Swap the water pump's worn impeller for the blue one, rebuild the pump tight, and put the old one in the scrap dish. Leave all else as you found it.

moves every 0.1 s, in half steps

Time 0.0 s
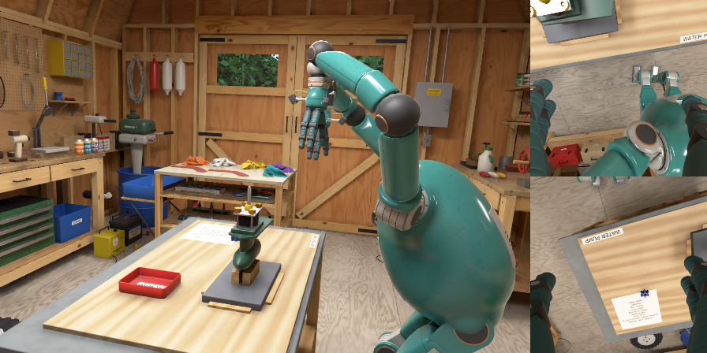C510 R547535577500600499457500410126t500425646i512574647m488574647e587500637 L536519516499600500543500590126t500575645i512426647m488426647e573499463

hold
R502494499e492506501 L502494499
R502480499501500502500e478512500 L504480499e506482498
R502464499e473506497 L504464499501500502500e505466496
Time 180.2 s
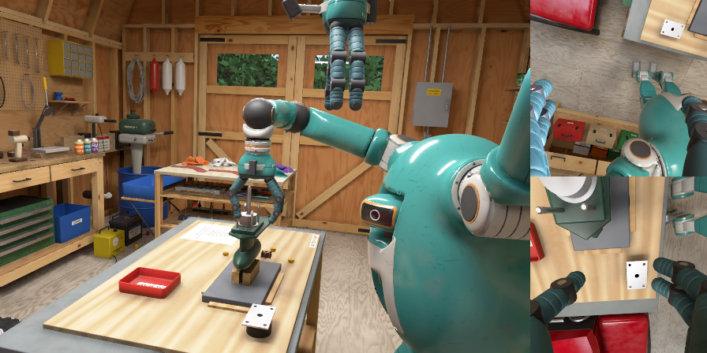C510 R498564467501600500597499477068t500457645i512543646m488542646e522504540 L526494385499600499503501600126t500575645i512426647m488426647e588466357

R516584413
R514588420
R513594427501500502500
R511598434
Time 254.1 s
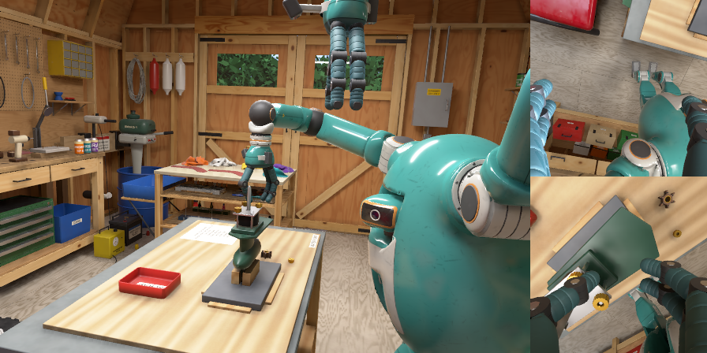C510 R498562513500600500577500563040t500473644i512530646m488530647e540508575 L526494385499600500503500600126t500575645i512426647m488426647e588467357

R499500468t500497501
R488500468t500494502
R478502470t500490503
R473500474t500485503
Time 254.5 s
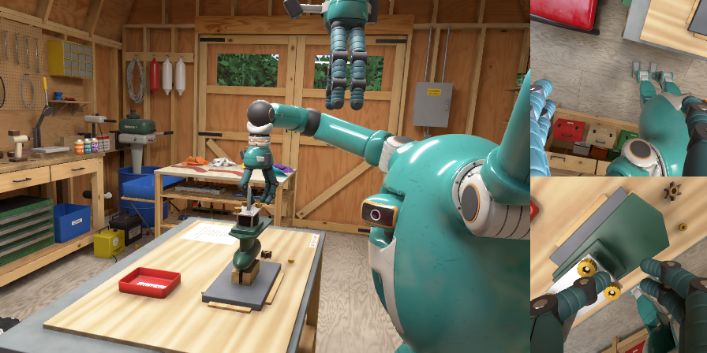C510 R497562508501600500577499564029t500484642i512530646m488530647e537508571 L526493385499600499503501600126t500575645i512426647m488426647e588467357

R470500484t500479504
R469500503t500476504
R480506521t500483502
R494502528t500500501
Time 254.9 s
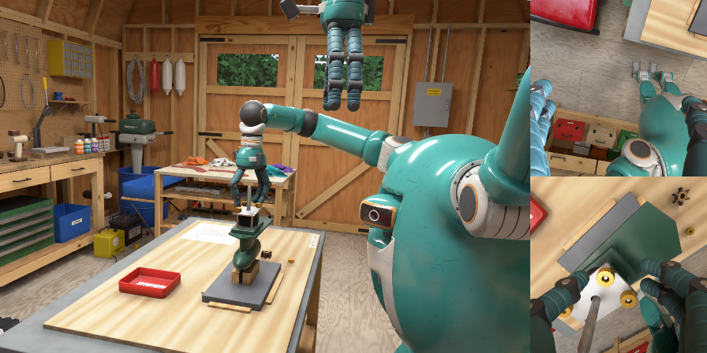C510 R492562509500600500577500564053t500460646i512530646m488530647e535509569 L525494385499600499503501600126t500575645i512426647m488426647e588467357

R501498530t500507499
R507498525t500508499
R515500522t500506499
R522502517e522492519
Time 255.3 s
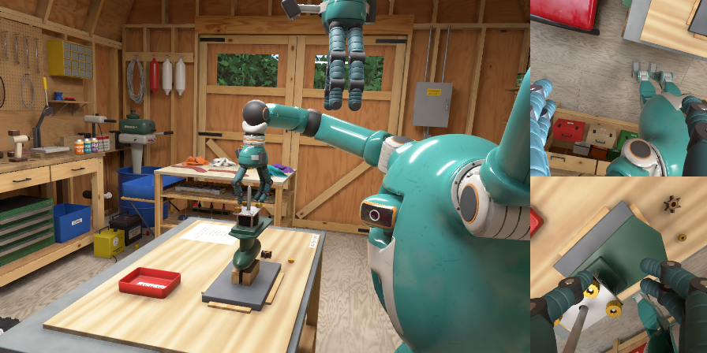C510 R494562514500600500577500563048t500465646i512530646m488530647e538509574 L525494385499600500503500600126t500575645i512426647m488426647e588467357

R526502511t500506499
R522500496t500506499
R514502482t500503499
R504500473t500499500
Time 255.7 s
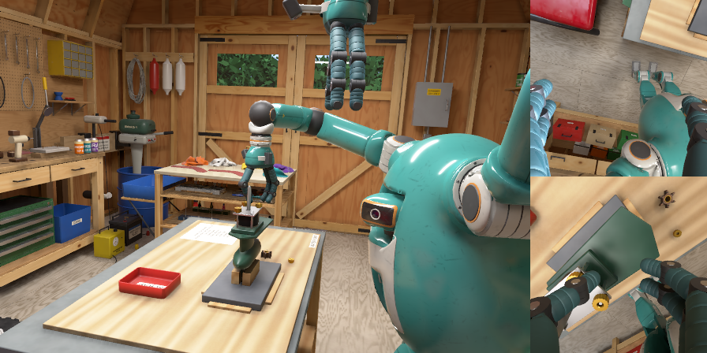C510 R498562513500600500577500563039t500474644i512530646m488530647e540508575 L526494385499600499503501600126t500575645i512426647m488426647e588466357

R497500469
R488500468t500493502
R480500469t500489503
R473500474t500485504
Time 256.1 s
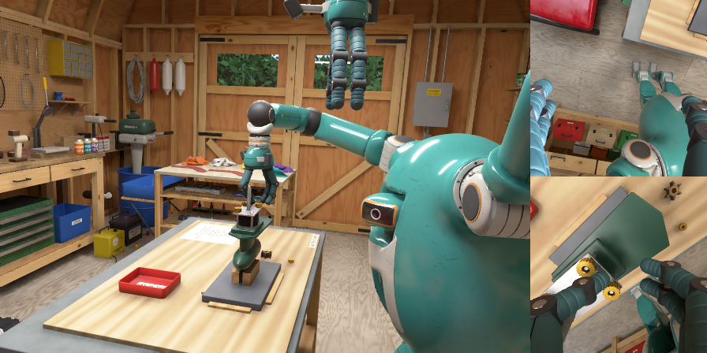C510 R497562508501600500577499564030t500483642i512530646m488530647e537508571 L526493385499600499503501600126t500575645i512426647m488426647e588466357

R468500482t500479504
R464500501t500477504
R475504512t500486501
R489500511t500502500
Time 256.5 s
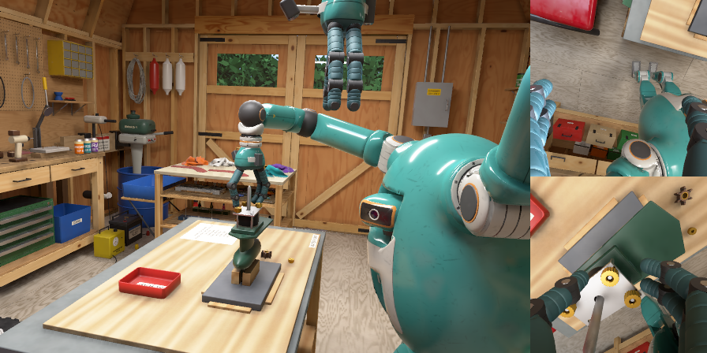C510 R491562507501600500577500564053t500460646i512530646m488530647e534509568 L525494385499600499503501600126t500575645i512426647m488426647e588466357

Rt500508499
hold
hold
Rt500502500
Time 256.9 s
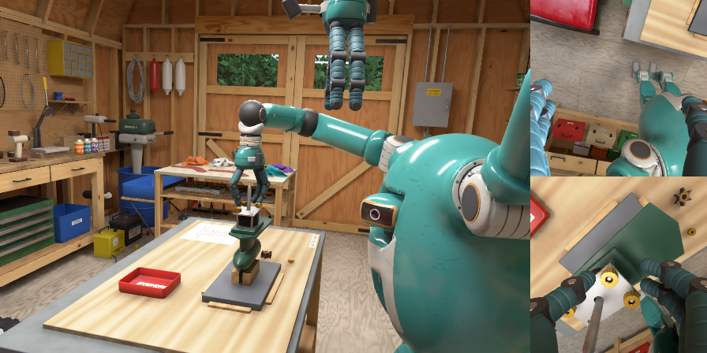C510 R491562508500600500577500564045t500468646i512530646m488530647e535509569 L525494385499600500503500600126t500575645i512426647m488426647e588466357

hold
R501498508
R502498527
R507498536
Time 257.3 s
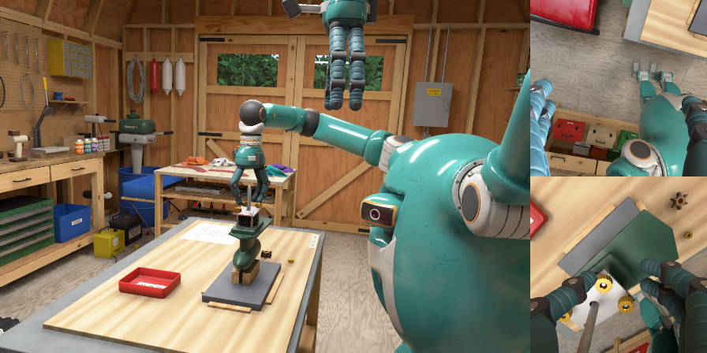C510 R491562511500600500577500564044t500468646i512530646m488530647e536509570 L525494385499600500503500600126t500575645i512426647m488426647e588466357

R513498534
R519500523
R523502515
R522502500
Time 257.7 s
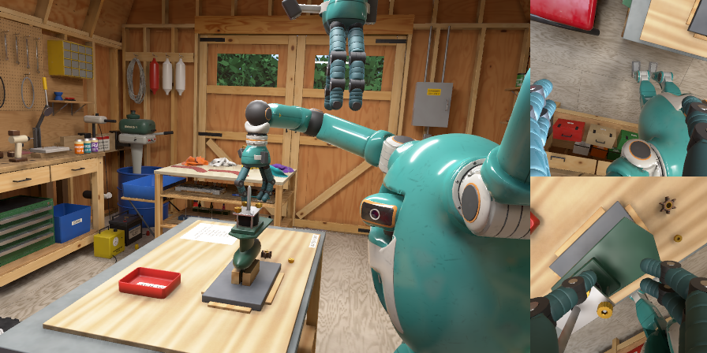C510 R496562516500600500577500564044t500469646i512530646m488530647e540508575 L525494385499600500503500600126t500575645i512426647m488426647e588466357

R518500485
R513500472
R508498460t500499500
R499498460
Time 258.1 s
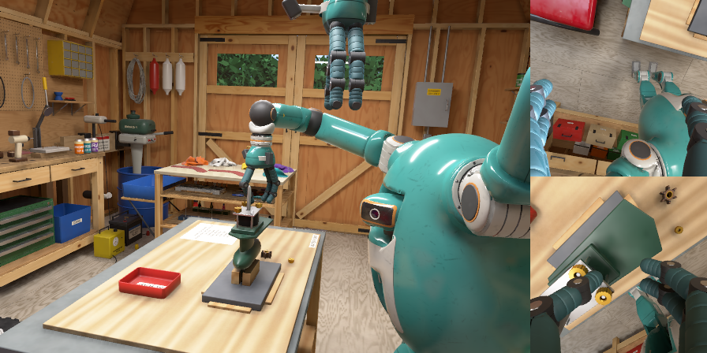C510 R498562511500600500577500563037t500476644i512530646m488530647e539508574 L526493385499600499503501600126t500575645i512426647m488426647e588466357

R486500465t500492501
R477500473t500489502
R472500483t500488502
R471502496t500489502
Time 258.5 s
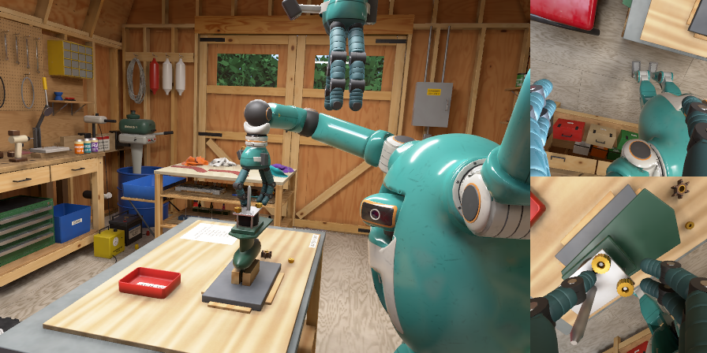C510 R494562505500600500577500564046t500467646i512530646m488530647e535508569 L525494385499600500503501600126t500575645i512426647m488426647e588466357

R476500509t500499500
R482498513t500503500
hold
hold
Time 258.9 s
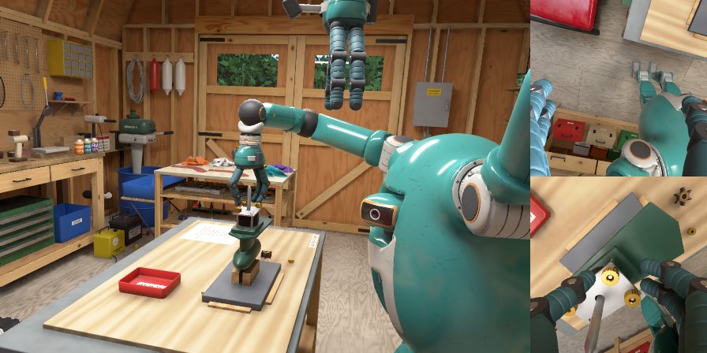C510 R491562507500600500577500564045t500468646i512530646m488530647e534509568 L526494385499600500503501600126t500575645i512426647m488426647e588466357

R500502500
hold
R497500499t500506499i500496500m500495500
R494502496e499494496
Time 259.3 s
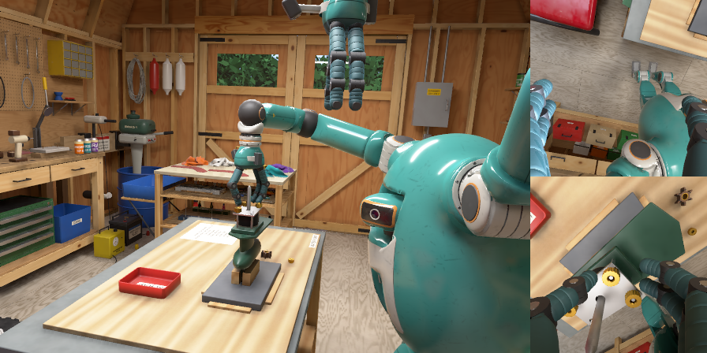C510 R491562507500600500577500564040t500471645i512528646m488528647e534509568 L525494385499600500503501600126t500575645i512426647m488426647e588466357

R493504494500502500500t500505500i500496501m500495500
R493502494t500504500i500496500m500495500
R494500496500502500500t500504500i500496500m500495500
R496500495t500505500i500495500m500495500
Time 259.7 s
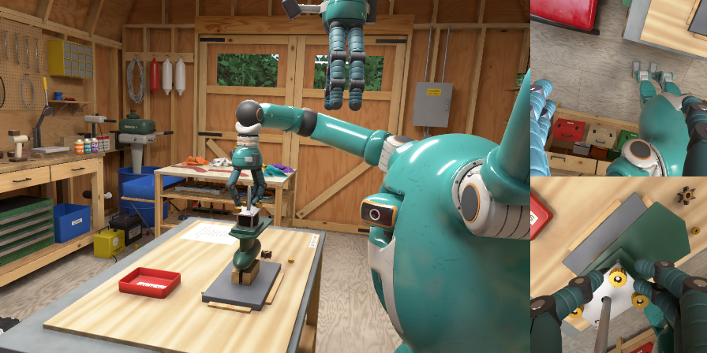C510 R489562506500600500578500562029t500477645i512523646m488522646e533508567 L525494385499600500503501600126t500575645i512426647m488426647e588466357

R496500495500502500500t500505500i500495500m500495500
Rt500504500i500495500m500495500
R498500501500502500500t500505500i500495500m500495500
R500500500t500504500i500495500m500495500
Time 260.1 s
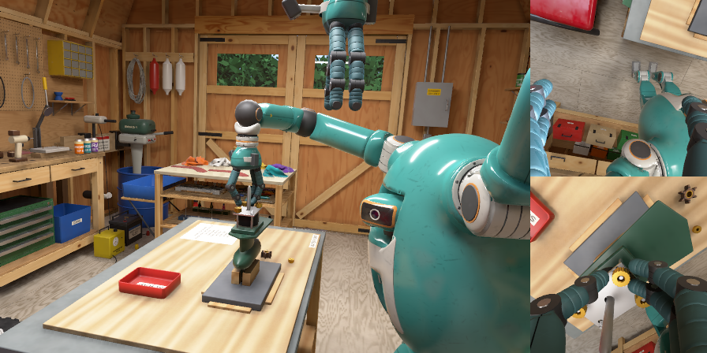C510 R489562506500600500579500561017t500482645i512517646m488516647e533508566 L525494385499600500503500600126t500575645i512426647m488426647e588466357

R500500500498504501500t500504500i500495500m500495500
R499500498t500504500i500495500m500495500
R497500499500502500500t500504500i500495500m500500499
Rt500499500i500495500m500500499
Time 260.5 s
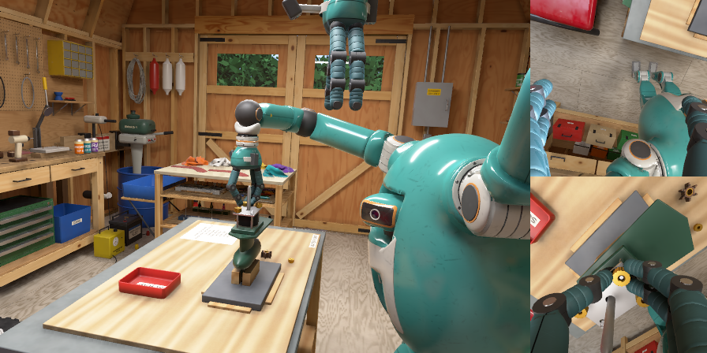C510 R489562505500600500580500560011t500486646i512513647m488516647e533508566 L526494385499600500503501600126t500575645i512426647m488426647e588466357

R497500499500512500500t500503499i500498499m500495498
R500500500500528500500t500508496i500495497m500489497
R500500500500556500500t500511495i500492496m500488496
R498500501499590498500t500511495m500488496
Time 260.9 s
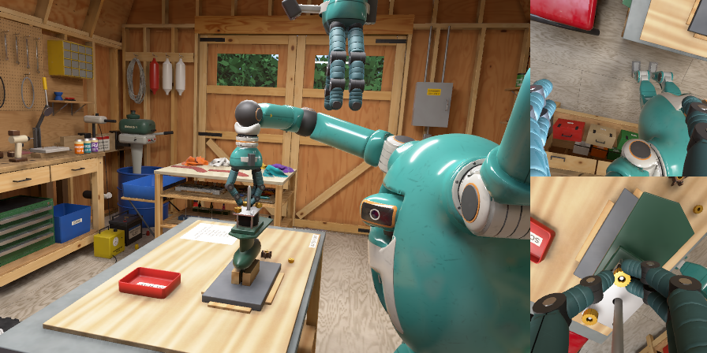C510 R489562506500600500595500532008t500488644i512511646m488514647e533508566 L525494385499600500503501600126t500575645i512426647m488426647e588466357

R498500501497586499500t500508497i500495498m500490497
R497498499498546501500t500509496i500494497m500489496
Rt500510496i500493497m500487496
Rt500512495i500492497m500486495
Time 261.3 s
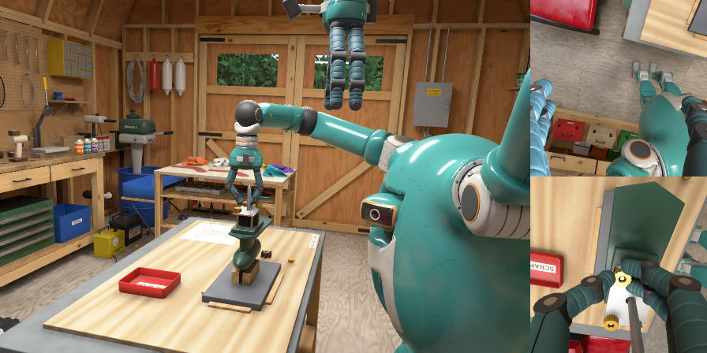C510 R489562506500600499600500502007t500488644i512511645m488514647e533507566 L526494385499600499503501600126t500575645i512426647m488426647e588466357

hold
R500500500500500500500t500511495
hold
hold
R499500498
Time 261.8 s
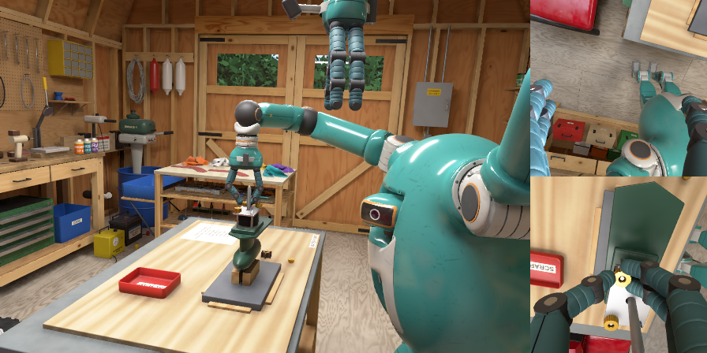C510 R489562506500600499600500502006t500489644i512510646m488514647e533507566 L525494385499600500503501600126t500575645i512426647m488426647e588466357

Rt500507497i500495498m500491497
R499500496500498500500t500501500i500499500m500498500
Rt500499500i500501500m500501500
Rt500498500i500502500m500503500
